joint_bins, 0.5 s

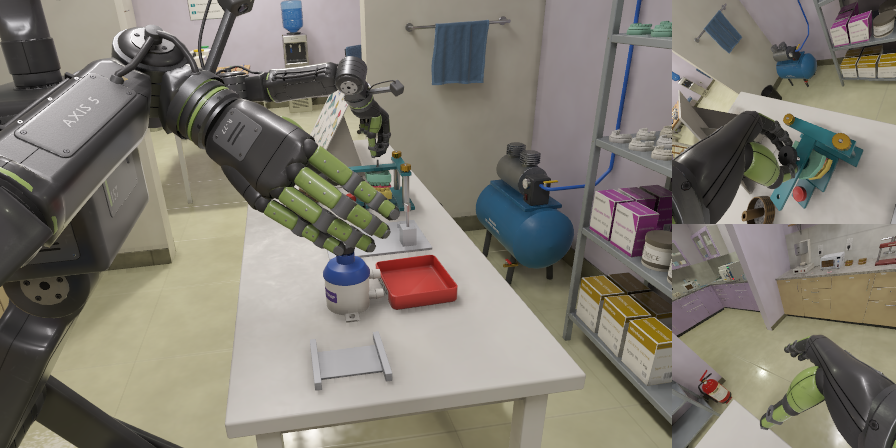R joints 93 80 -62 142 55 -106 141, 419 -344 328, 73 18 -66, 24 -97 0, 96, tips 15 -12 123, 21 106 124, 4 106 125, -13 107 122, -28 104 102. L joints 83 52 -77 79 48 -90 78, 593 427 145, -1 0 -100, -57 -82 1, 24, tips 15 -25 124, 24 -63 125, 7 -65 125, -10 -43 56, -22 -42 51. Torso joints 435. Base. Camera 355 -784 497, 9 91 -41, 99 -13 -6

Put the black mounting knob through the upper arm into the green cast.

128 128 128 128 128 128 128 255 128 128 128 128 128 128 128 128 128 128 128 128 128 128 128 127 127 127 127 127 127 128 25 128 128 128 128 128 128 128 128 128 128 128 128 128 128 128 128 128 128 128
